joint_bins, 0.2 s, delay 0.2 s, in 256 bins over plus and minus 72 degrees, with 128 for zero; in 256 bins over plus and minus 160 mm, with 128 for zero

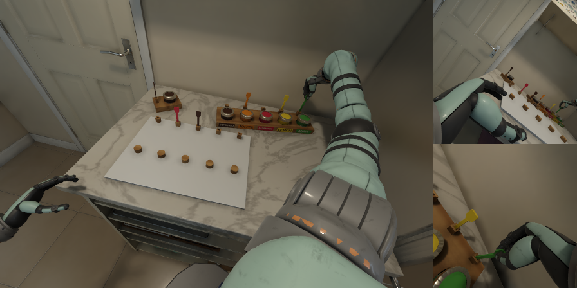R joints -3 77 50 49 77 -84 9, 252 -860 128, -12 -13 -98, 73 -69 0, 0, tips 13 33 103, 18 44 104, 4 44 103. L joints 39 19 -19 72 133 -71 26, 511 0 58, -50 -86 -3, -86 50 0, 68, tips 13 1 104, 18 -80 106, 3 -80 105. Torso joints 244. Base. Head -48 41. Camera 114 -65 491, 42 -56 -71, -74 -67 9

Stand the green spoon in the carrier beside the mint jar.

128 127 127 128 127 130 127 0 128 128 128 128 128 128 128 128 128 128 128 128 128 128 128 128 217 128 128 128 128 128 128 128 128 128 128 128 128 128 128 128
